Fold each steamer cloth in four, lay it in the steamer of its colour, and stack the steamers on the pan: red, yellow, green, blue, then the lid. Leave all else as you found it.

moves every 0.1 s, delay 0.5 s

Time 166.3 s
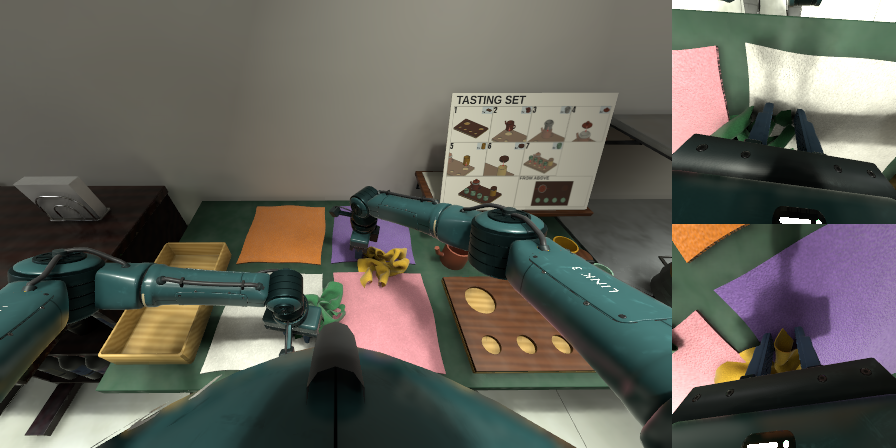C546 R517651366500600509526492596026e560568306 L478652303500600500402500518026e407575293 E500546

hold
R500500500500500500495 L500500500500500500494
L500500500500500500494
hold
hold
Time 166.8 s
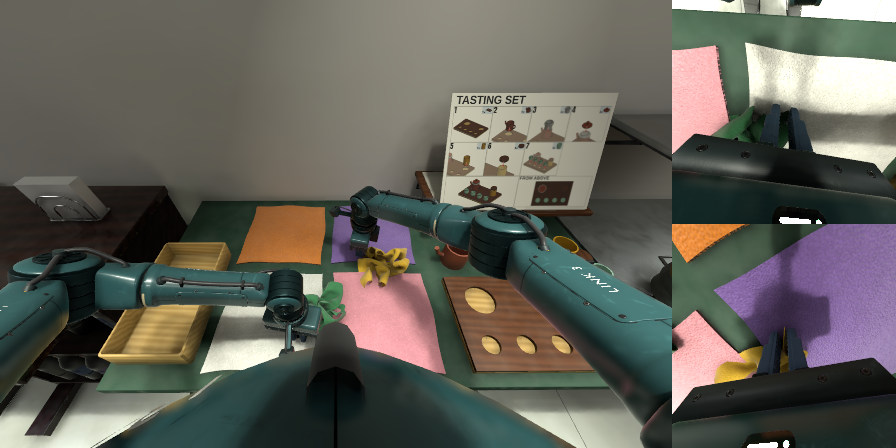C546 R517651366500600509526492596009e560568306 L478652303500600500402500518011e407575293 E500546

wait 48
R500498500e502495501 L500497500
R500495500 L500494501
R501491499 L500491501
R502489498 L501489502
R502488499 L501488502
R502488499 L501488502
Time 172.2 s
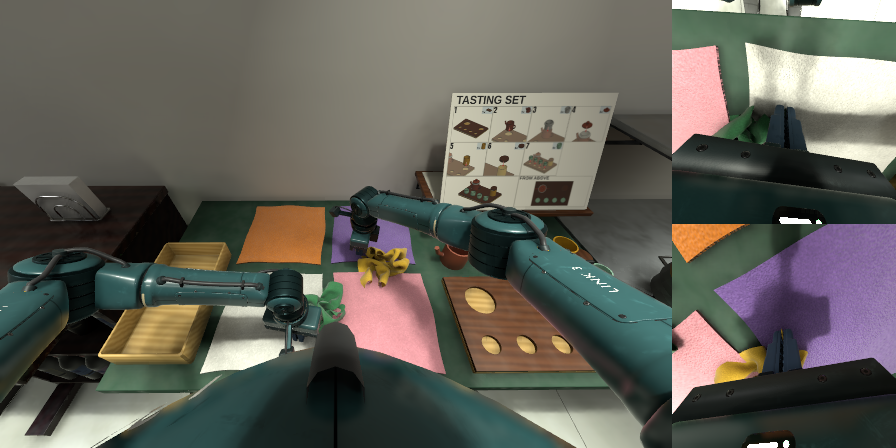C546 R517651366500600509526492596002e560568306 L478652303500600500402500518003e407575293 E500546

R502488498500501500500 L500488501499499500500
R502488498 L500487502
R501490499 L500489501
R501493499 L501493501
hold
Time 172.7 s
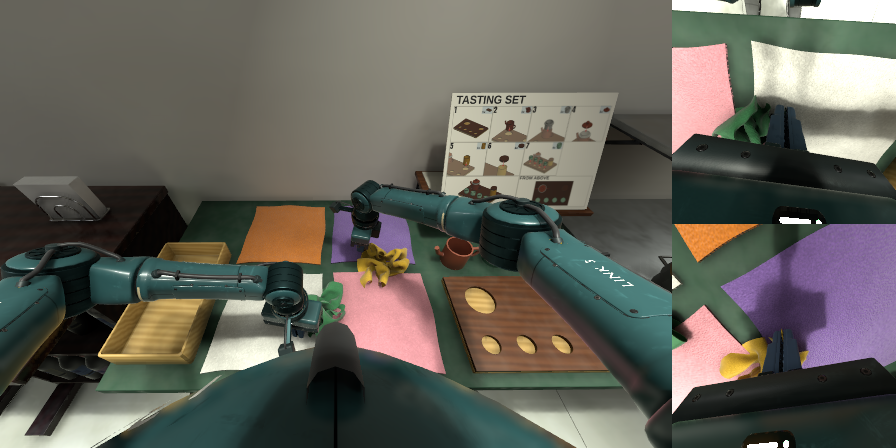C546 R518646365500600509525492596002e563564307 L478647304500600500402500518003e407573293 E500546

L500499500
hold
R500500500 L500500500
hold
hold
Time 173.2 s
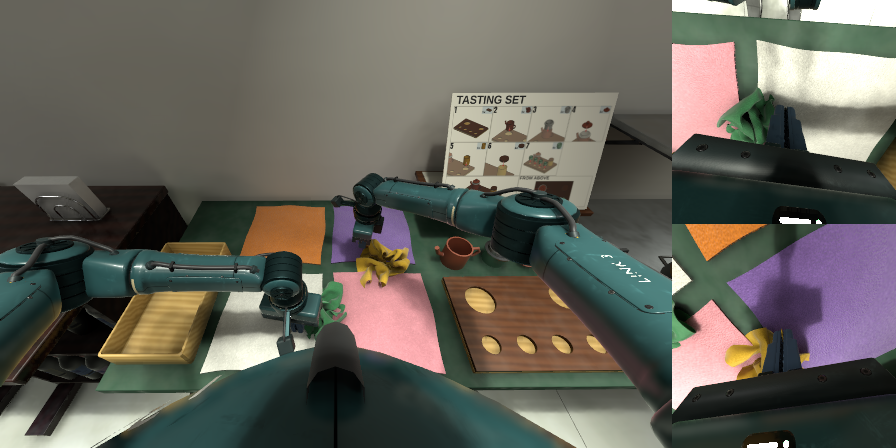C546 R519641365500600509526491596002e567562308 L479641304500600500401500517003e406571294 E500546

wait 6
R501496499 L500496501e500495503
R503491498 L500491502
R505486497 L501485504
R506482495 L501482505
R506480494e515485501 L502480506
R507480495500499500500 L502479506
R507481495 L502479505500501500500
R506481494 L501480506
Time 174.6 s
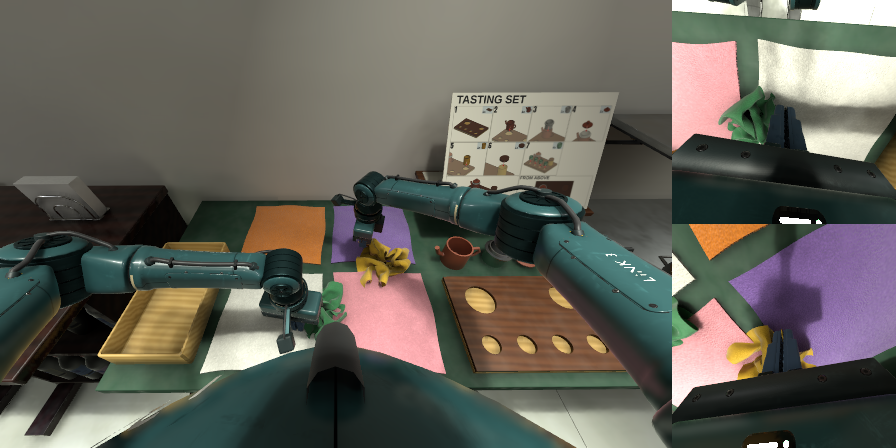C546 R519640364500600509526492596002e569561308 L479640305500600500401500517003e406569295 E500546

R507480494 L501480506
R506480495 L501480505
R505485496 L502484504
R504489497 L501488503
R502494499 L501494502
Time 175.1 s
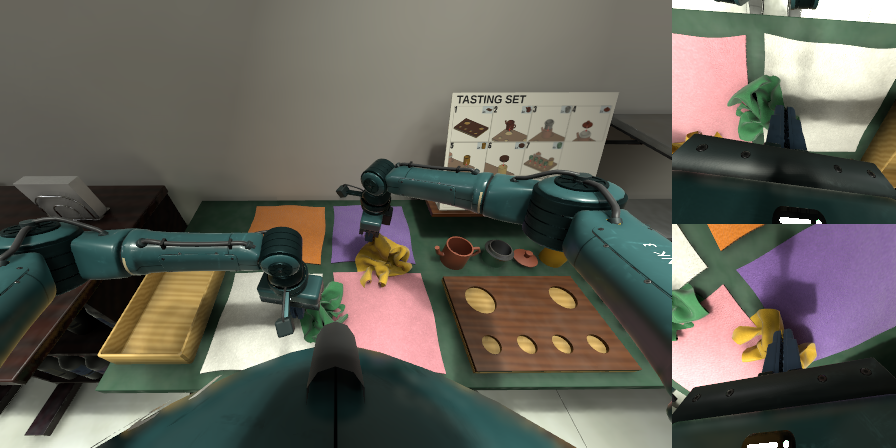C546 R523629362500600509525491596002e577554308 L480629308500600500401500517003e406564297 E500546

hold
R500500500
hold
hold
hold
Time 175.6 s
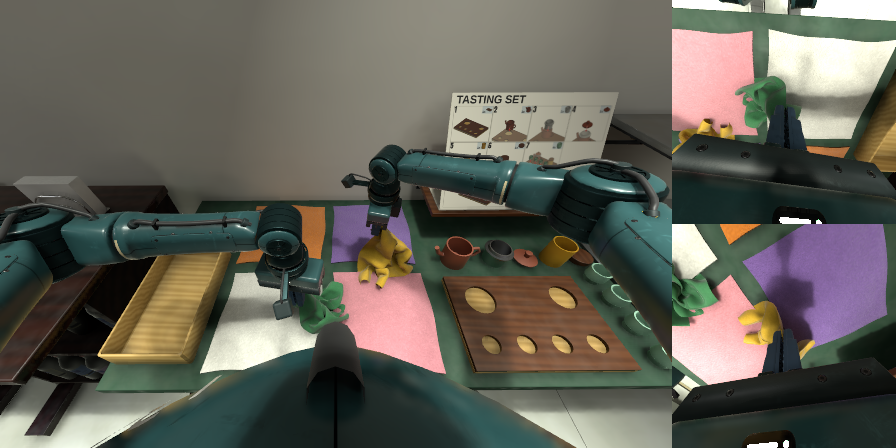C546 R525621359500600509525491596002e582550307 L480621310500600500402500518003e406560299 E500546

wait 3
R500499500 L500498500
R502492500 L500491500501500500500
R504483500500499500500 L501482501
R506472499 L502471501e503482506
R506465498499498500500 L503463501e503479507
R507460497499498500500 L503459502
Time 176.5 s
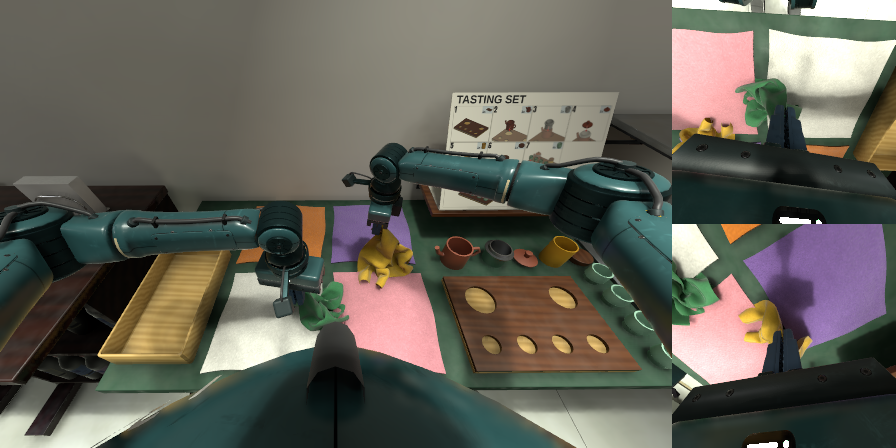C546 R526620359500600509525491596002e582550307 L480620310500600500402500518003e406560299 E500546

R506461496499498500500 L502460503
R504461495499498500500e507479499 L501460504
R503462495498498500500e505479498 L501460504e502488504
R503463494e503481498 L501461505e504480504
R503463494499498499500 L501462505e503476504
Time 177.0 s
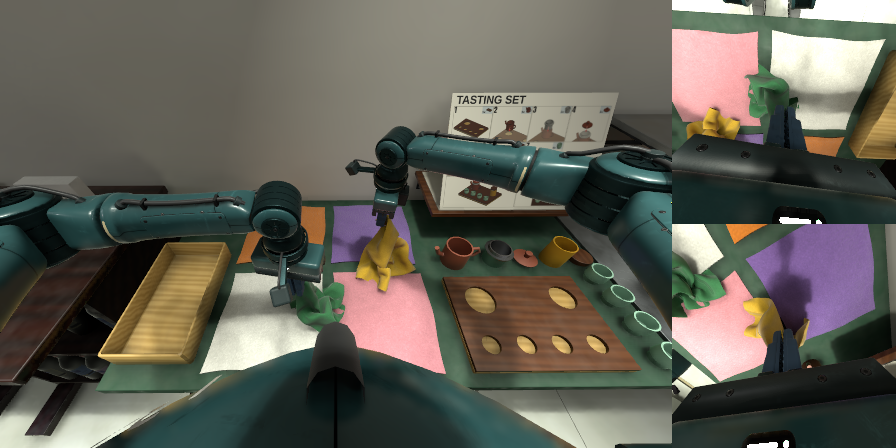C546 R528610359500600509524492597002e586545306 L481609311500600501402500518003e406554301 E500546

R502462494499498499500 L501462506e503471504
R501463493499498500500 L500463505e503469501
R500463493499498500500 L498463507e502465499
R499464492499497500500 L497464507e499464496
R497463490498496500500 L494464508e499470495
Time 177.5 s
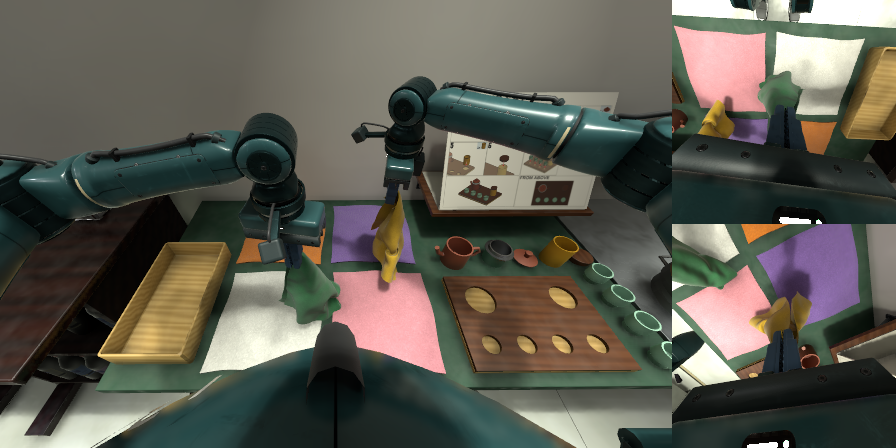C546 R530589356500600507521494598002e589535305 L482588312500600500402500518003e408545303 E500546

R496464489498495500500 L491464509e497472493
R495464488498495500500 L487466509e494473490
R494464487499495500500e495477496 L484465510e492472488
R493465485499495500500e495470493 L481466511e491474486
R491465484498495500500e493465491 L479466512e491474485
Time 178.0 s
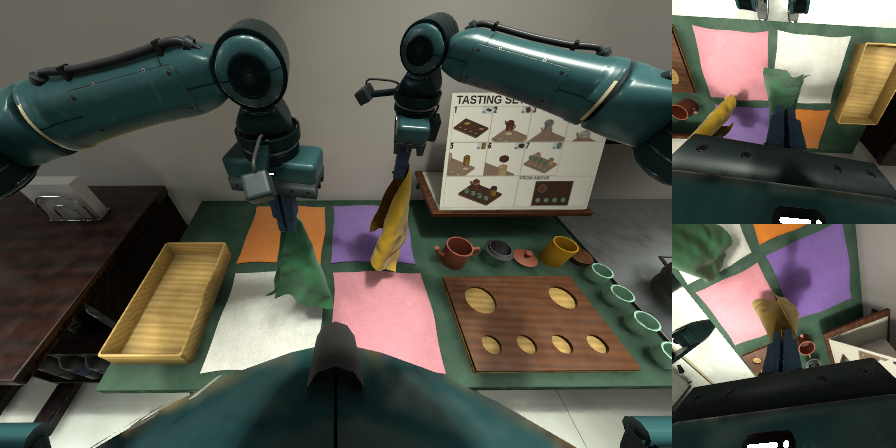C546 R531570352500600505517495598002e590526304 L481569316500600501402500517003e409528303 E500546

R490465483498495500500e491465489 L477467513e491473483
R490466483498495500500e491465488 L476468514e493474482
R492473486e492472489 L480475511e495481487
R493480489499497500500e493482493 L485481508e497487490
R496490495 L492491505e499493494
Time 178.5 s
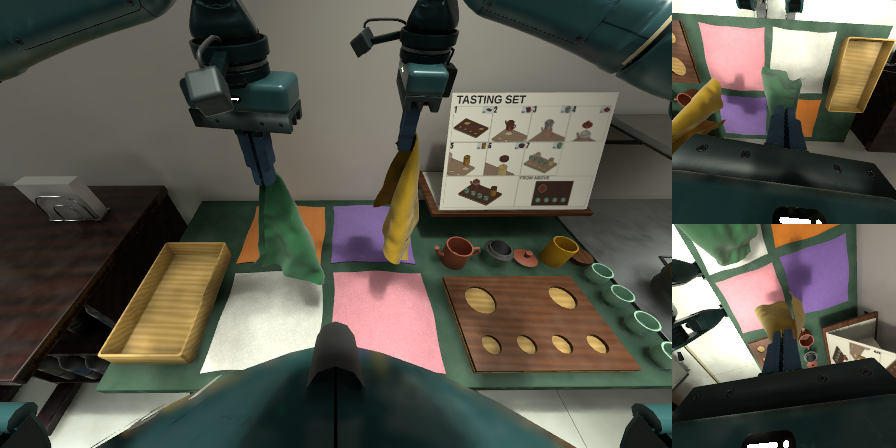C546 R528553347500600503509497600002e588515302 L476552320500600500402500517003e405514298 E500546

hold
L500500500
R500500500
hold
hold
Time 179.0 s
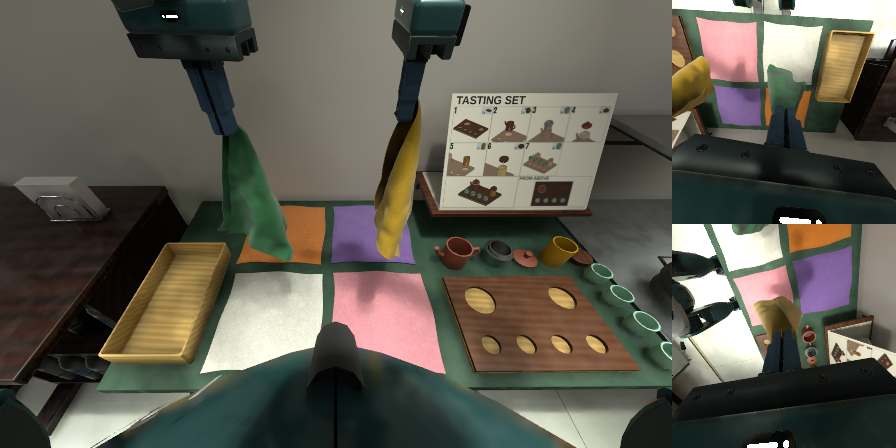C546 R524536338500600500501500600002e584500297 L464536327500600500402500517003e402504291 E500546

hold
hold
hold
hold
hold
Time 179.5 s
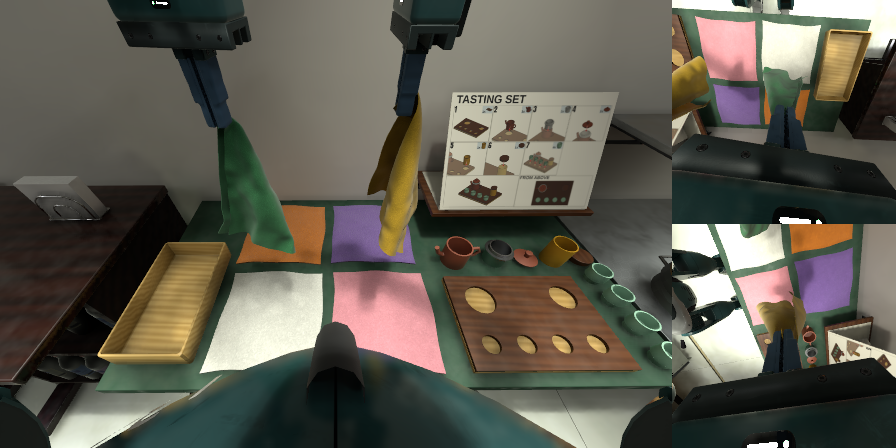C546 R523535338500600500500500600002e583499296 L463535327500600500402500517003e402502290 E500546

hold
hold
hold
hold
hold
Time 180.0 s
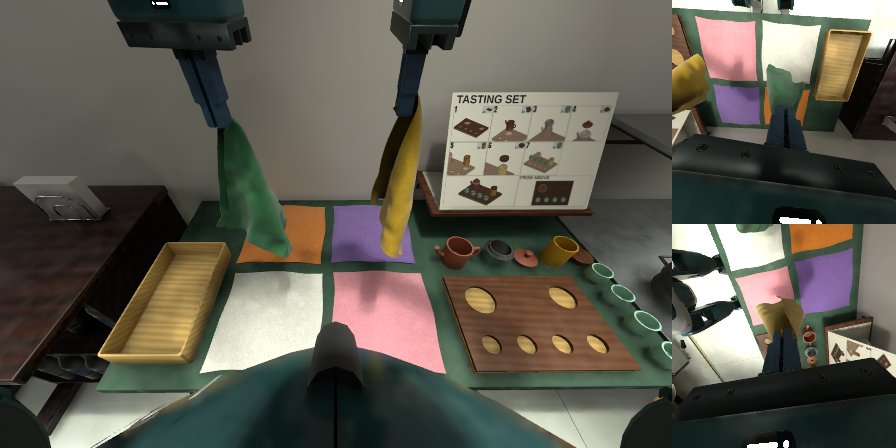C546 R523535338500600500500500600002e583499296 L463535327500600500402500517003e402502290 E500546

hold
hold
hold
hold
hold
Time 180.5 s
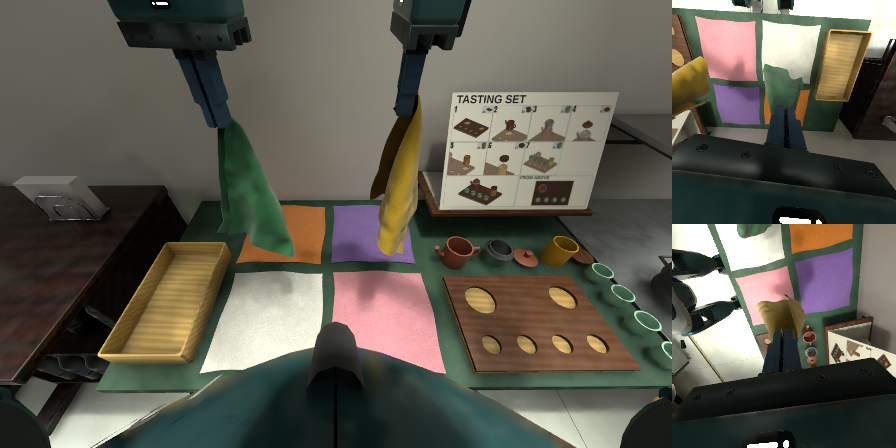C546 R523535338500600500500500600002e583499296 L463535327500600500402500517003e402502290 E500546

hold
hold
hold
hold
hold
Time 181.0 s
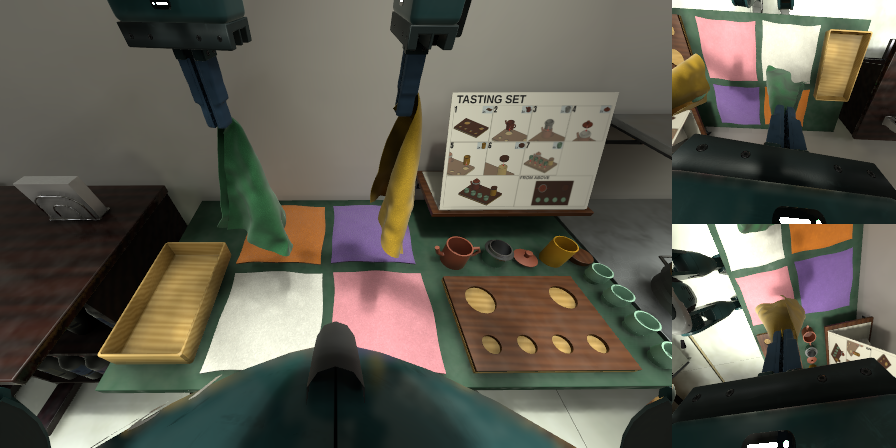C546 R523535338500600500500500600002e583499296 L463535327500600500402500517003e402502290 E500546

hold
hold
hold
hold
hold
